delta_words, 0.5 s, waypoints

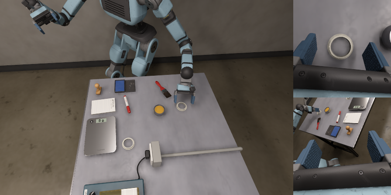R -551 468 860, 64 37 -68, -77 26 -58, 94. L 239 777 554, -4 77 -64, -100 0 6, 94. Camera 837, 1 80 60, 100 -1 0

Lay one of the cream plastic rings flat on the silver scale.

R right 0 L left 2 down 39 near 9 tipaway 0 close 12
